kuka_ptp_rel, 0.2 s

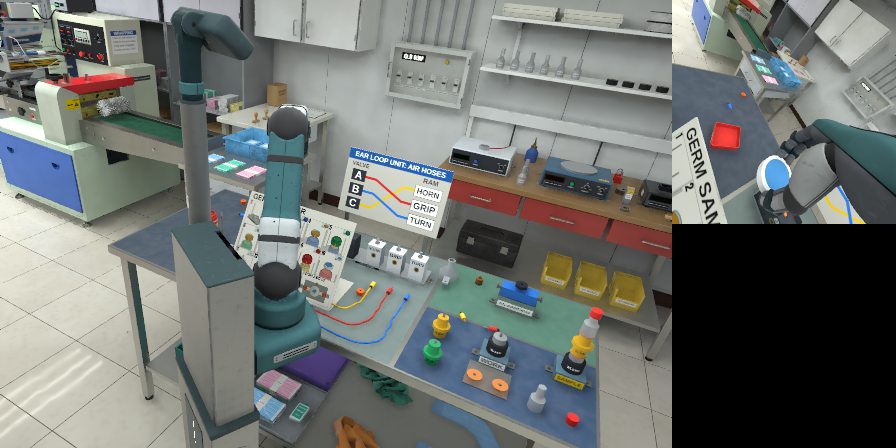R joints -57 20 93 30 -1, 380 512 1177, 0 -1 -100, 54 84 0, 46, tips 16 13 124, 24 73 126, 7 73 125. Torso joints 701. Base. Camera -339 -770 1786, 52 72 -47, 84 -54 9

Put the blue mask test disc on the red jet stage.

PTP_REL {A1 -4.56, A2 1.57, A3 -2.26, A4 0.46, A5 0.17}
GRIP(30.9)
